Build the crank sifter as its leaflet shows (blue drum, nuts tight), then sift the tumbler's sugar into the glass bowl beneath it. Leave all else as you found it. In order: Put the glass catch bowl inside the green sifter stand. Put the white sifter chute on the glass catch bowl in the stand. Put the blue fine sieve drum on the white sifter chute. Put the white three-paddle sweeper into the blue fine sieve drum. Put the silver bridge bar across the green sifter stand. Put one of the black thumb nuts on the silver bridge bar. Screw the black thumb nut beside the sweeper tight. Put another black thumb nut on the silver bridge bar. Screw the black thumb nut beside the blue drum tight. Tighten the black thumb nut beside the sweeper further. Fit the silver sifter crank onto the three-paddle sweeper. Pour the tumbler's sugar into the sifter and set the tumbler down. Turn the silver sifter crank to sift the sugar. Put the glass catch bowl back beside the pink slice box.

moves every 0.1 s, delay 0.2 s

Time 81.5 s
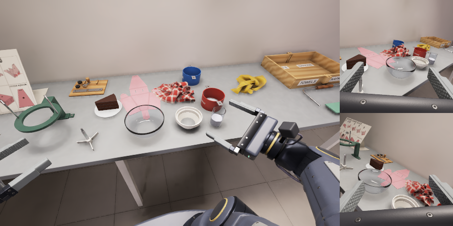C544 R536582330428507569562462569110e536537239 L417586305553507584585493447110e436534219 E483545

hold
E509499
E533498
E567496
E600494
E623492
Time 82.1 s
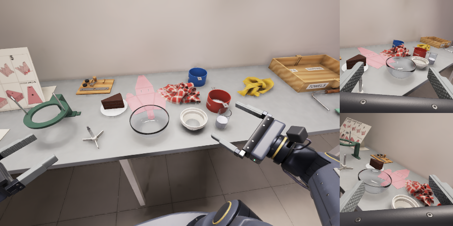C544 R548583326436507577569462561110e537537235 L426586314563507578578493438110e435535227 E490545

E632491
E626492
E605493
E571495
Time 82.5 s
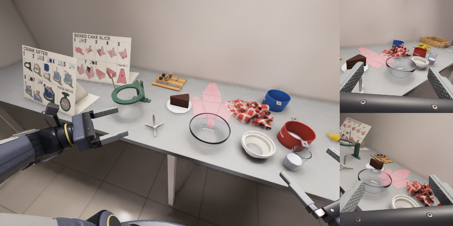C542 R589583288485507599591462516110e533538216 L479587341594507534534493406110e441535261 E521543

hold
hold
hold
hold
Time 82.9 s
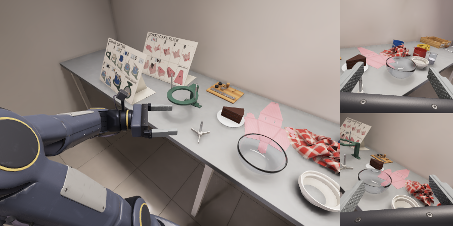C541 R600583265509507599592462494110e529538208 L506587343599507510511493401110e450535275 E535542

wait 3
R500498500 L500498500
R500493500e500493500 L500493500e500493500
R500486499e501485500 L500486499e500485500
R500480499e500480500 L500479499e500480500
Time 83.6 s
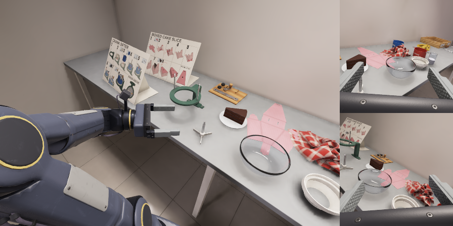C541 R600583264510507599592462494110e528537208 L506587343599507510510493401110e450535275 E535542

R500475500e497480500 L500474500e500479497
R500474500e496480500 L500474500e500479496
R500476499e499479500 L501476499e500479498
R500479499e501479500 L501480499e500479501
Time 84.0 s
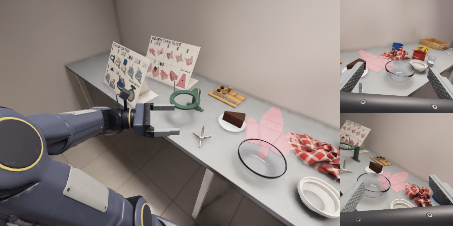C541 R600582264510507599592462494110e527537208 L506585343599507510510493401110e450534274 E535542

R501480500e501479500 L500480500e500479501
R501480500e501479500 L500480500e500480501
R500479500e500480500 L500478500e500480500
R500479499e500479500 L500479500e500479500
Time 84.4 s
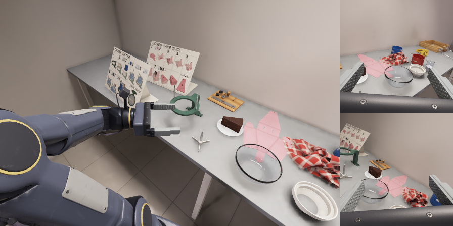C541 R600582264510507599592462494110e527537208 L506585343599507510510493401110e450534274 E535542

R500479499e500479500 L500479499e500479500
R500479500e501478500 L500479499e500478501
R500480500e502478500 L501480500e500479502
R500484500e504478499 L501484500e500479504
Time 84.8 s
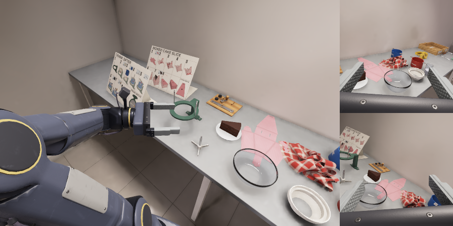C541 R600582264510507599592462494110e527537208 L506585343599507510510493401110e450534274 E535542

R500490500e505483499 L500489500e500484504
hold
R501499499
hold
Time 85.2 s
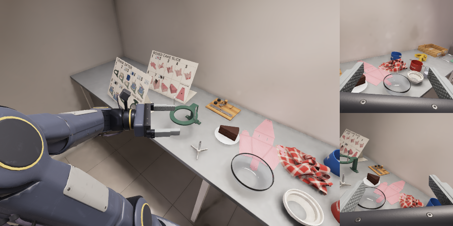C541 R600584264510507599592462494110e529538208 L506587343599507510510493401110e450535275 E535542

hold
R500499500
hold
L502500500
L504502502501500502500
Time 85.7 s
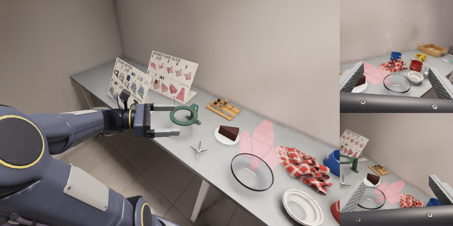C541 R600583264510507599592462494110e528538208 L506587343599507510510493401110e450535275 E535542

L506504506503499503500
L509505509504498504500
L512506511505498506500
L515507513507498507500e502499506
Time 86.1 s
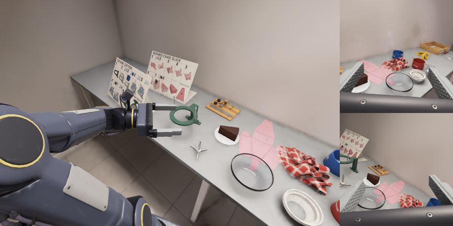C541 R600583264510507599592462494110e528538208 L509589345599510512512497401110e450536276 E535542

L518508516508498508500e503499508
L521509518509497509500e502500508
L523509519511497510500e500500508
L524508520512497510500e500500510
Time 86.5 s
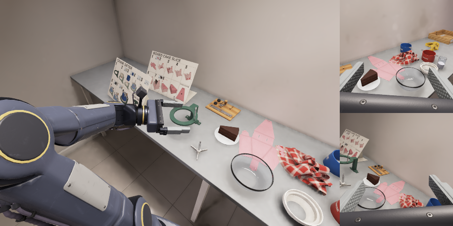C541 R600583264510507599592462494110e528538208 L517592352597520516514509401110e450535279 E535542

L527506520513496510500e500500510
L528504519514496510500e500501510
L530501518515496510500e499501511
L532498518516496510500e499501512
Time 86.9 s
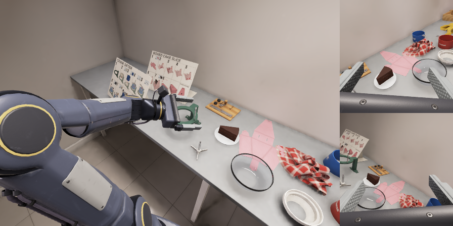C541 R600584264510507599592462494110e528538208 L528595361592531525516530406110e450536284 E535542

L532494515516496510500e499501512
L531491513516495509500e499502513
L531487510516495508500e498503513
L529484506516495508500e498503513
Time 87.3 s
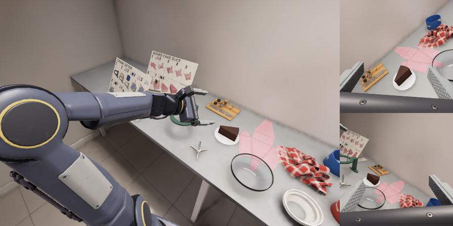C541 R600584264510507599592462494110e528538208 L542593368585536539515554417110e450536291 E535542

L527479502515494507500
L524476499514493506500
L521473495514494506500
L516472493512493505500e496505514
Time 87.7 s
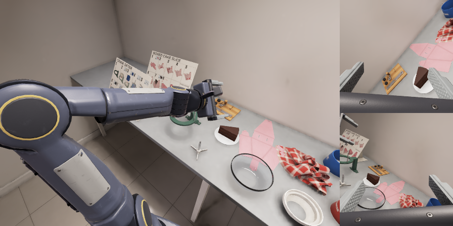C541 R600583264510507599592462494110e528538208 L554585370577535554514573433110e448538297 E535542

L506476499502488501500e494507518
L491488508490483496500e493509521
L484498509483481494500e492510521
L478506508478479495500e491511522
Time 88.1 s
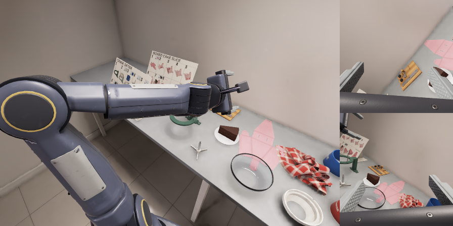C541 R600583264510507599592462494110e528538208 L557577370566535567523575438110e446541304 E535542

L476512502475481496500e491512522
L476515496475483497500e491512519
L476515491476485498500e491512517
L478514487478488499500e492512515
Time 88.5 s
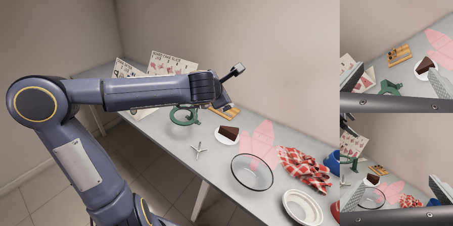C541 R600584264510507599592462494110e528538208 L547581371549556567548548426110e442546313 E535542

L479512485479490501500e492511514
L481510483481492502500e494510512
L483511485481492500500e494509509
L484515490481491499500e494508507
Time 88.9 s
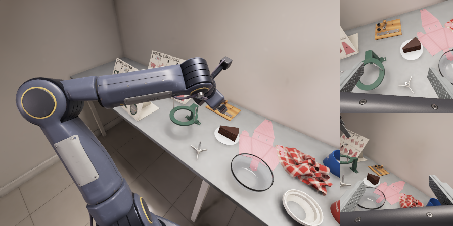C541 R600584264510507599592462494110e528538208 L538586365540575553559524423110e438551319 E535542

L486516494483491498500e495507506
L490512496487492498500e496505504
L493508496491495499500
L497504497495497500500
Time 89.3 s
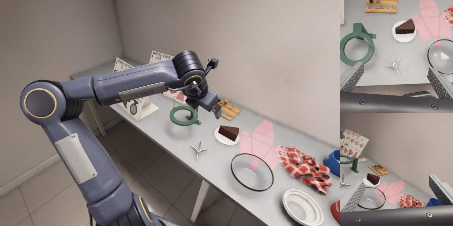C541 R600583264510507599592462494110e528538208 L532593362536585538569503428110e436554321 E535542

L499501498
hold
hold
hold
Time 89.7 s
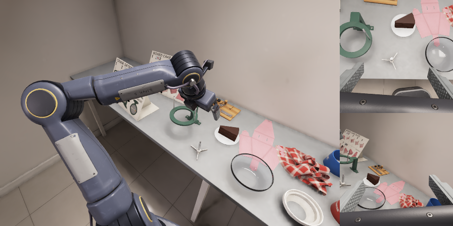C541 R600583264510507599592462494110e528538208 L531594361535587535571500430110e436554322 E535542

hold
hold
L500499499
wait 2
L500499499
hold
R503501501499500500500
R507502504498501500500
R511504507498502500500
R514506510497503500500
R517507513495503501500
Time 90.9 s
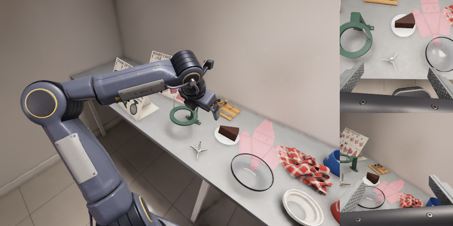C541 R602584266511509599592462493110e530537208 L531593361535587535571500430110e436554321 E535542

R520508516494504501500
R523509519494504500500
R524510523494505500500
R523510526494505500500
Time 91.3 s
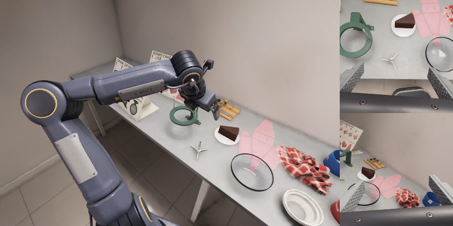C541 R610588272515517597592462492110e537536206 L531593361535587535571500430110e436554321 E535542

R522510530494505501500
R521510534494506502500e526497500
R517510537495506502500e527498501
R513509538495506502500e529499499
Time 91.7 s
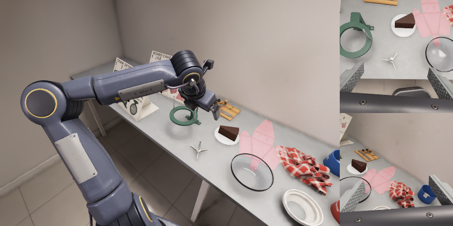C541 R620592285522525594592462489110e549534205 L531593361535587535571500430110e436554321 E535542

R508508540495506504500e532500497
R501507540495506505500e533502498
R494506540495506506500e533503499
R488504538495506507500e534505499
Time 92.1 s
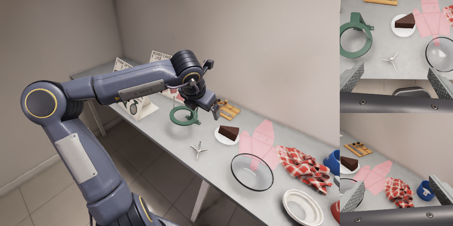C541 R625596303528534590593466484110e563534204 L531593361535587535571500430110e436554321 E535542

R483502533495505508500e534507500
R483501526495505509500
R487501518493507509500
R493501509492508509500e530510500
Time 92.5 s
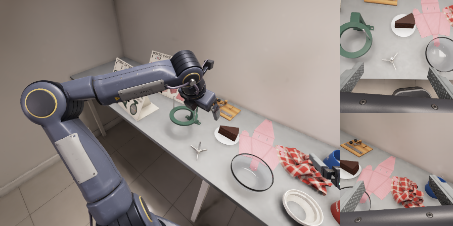C541 R620598319531544584594475479110e578537204 L531594361535587535571500430110e435554321 E535542

R497500501491509508500e529511499
R501499494490509508500e527512498
R499499491490508508500e526512499
R497498488491507508500e524512498
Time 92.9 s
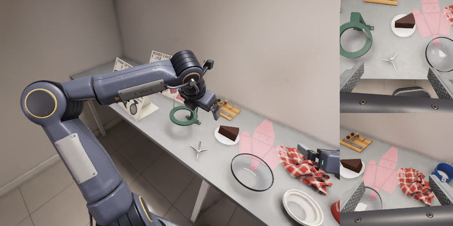C541 R617599322534558574594484469110e590542204 L531594361535587535571500430110e435554321 E535542

R496496486491506509500e522513498
R495495484491505509500e520513498
R494495483491504508500e519513498
R494495483492503507500e517511498
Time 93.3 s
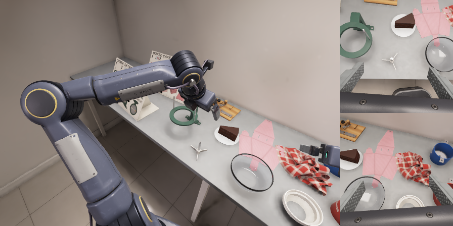C541 R616597317532572561592491462110e599547203 L531594361535587535571500430110e435554321 E535542

R494495483493502507500e514510498
R494495484494501506500e512509498
R495495486494501505500e510509499
R496495487495501505500e508507500
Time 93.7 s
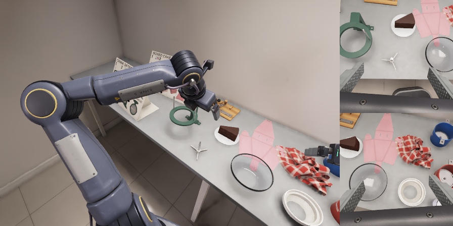C541 R614596310526582551591497459110e605552202 L531594361535587535571500430110e435554321 E535542

R496496490497500504500e506505499
R497497493498500502500e504503500
R498499495
hold
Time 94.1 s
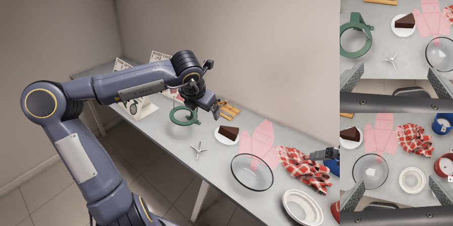C541 R612594306521586546591500458110e608554201 L531594361535587535571500430110e435554321 E535542

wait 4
R499499499
hold
hold
R499499498 L506506492501507503492
L514512485502514505484
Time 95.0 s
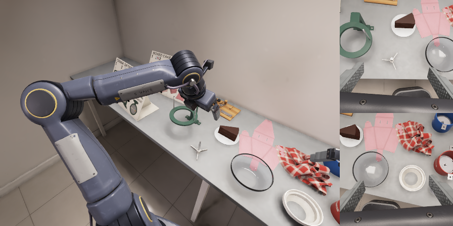C541 R612594305521586546591500458110e608554201 L531594361535587535571500430110e435554321 E535542

L517515482502516506500
L516515483502516506476
L516515483502517506500
L515515483501516506489
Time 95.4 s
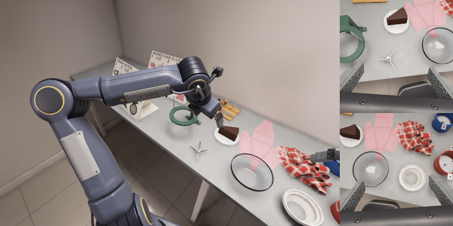C541 R612594305521586546591500458110e608554201 L537599355535589531556507417096e440555326 E535542

L515514483501516506500
L516514483502516506492
L516515483502516506500
L516515483502516506492
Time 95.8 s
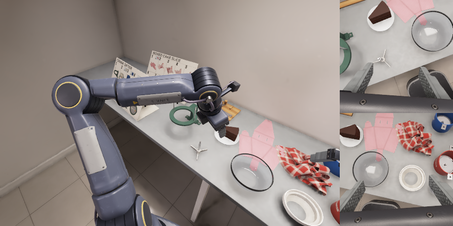C541 R612594305521586546591500458110e608554201 L544606349533591524533513407071e448558333 E535542

L516515483502517506500
L515514484501516506492
L515515483501516507500
L515514484502516506496
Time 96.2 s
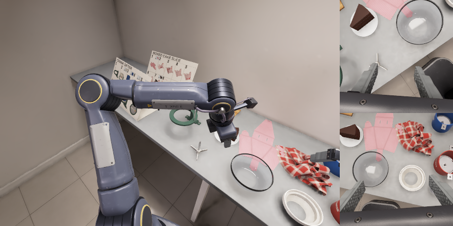C541 R612594305521586546591500458110e608554201 L551613342530594519508518402055e458561340 E535542

L516514483502517506500
L515514484502516506500
L515515484502516506500e530513511
L515515484501516506500
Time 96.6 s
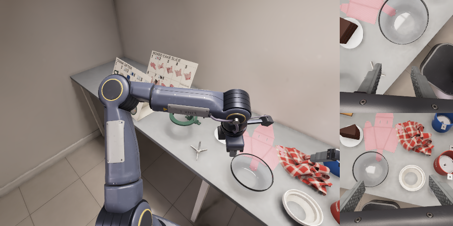C541 R612594305521586546591500458110e608554201 L558619335524596515482519404050e470565345 E535542

R499499500 L515515484501516506500
L514514484502516506500
L514514484502516506500
L515514484502516506500
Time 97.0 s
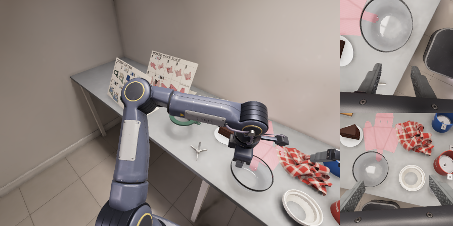C541 R612594305521586546591500458110e608554201 L565626328518598512457518411050e483570348 E535542

L515514484502516506500
L514513485501515505500
L508508491501509503500
hold
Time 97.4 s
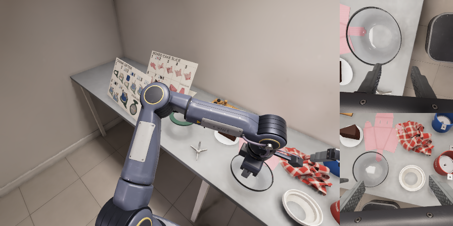C541 R612594305521586546591500458110e608554201 L572632322511599511436516425050e495574347 E535542

hold
hold
hold
hold
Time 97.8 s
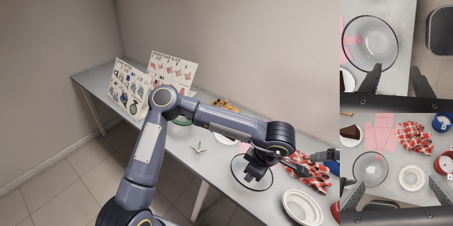C541 R612594305521586546591500458110e608554201 L574634320510599511432515429050e497575347 E535542

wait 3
L500521502500501500485
L503542504500501500480e507523510
L504551506
L504549505
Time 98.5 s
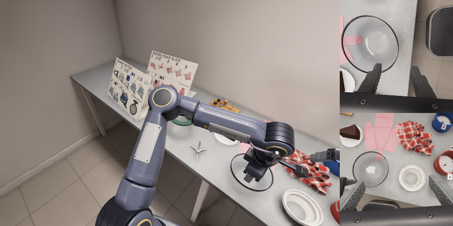C541 R612594305521586546591500458110e608554201 L574640321510599511431515429050e498579349 E535542

L502541503
L502534503
L501524503
L500515502
